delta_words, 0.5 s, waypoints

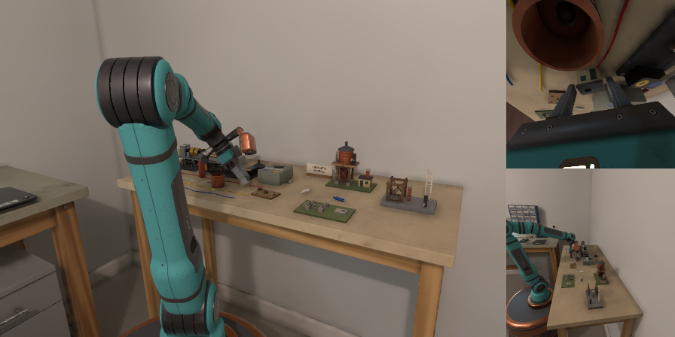R -41 367 1126, 55 84 -2, 3 0 100, 56. Camera 396, -1 28 96, 100 3 0

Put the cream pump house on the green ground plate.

R right 0 tipaway 0 close 24
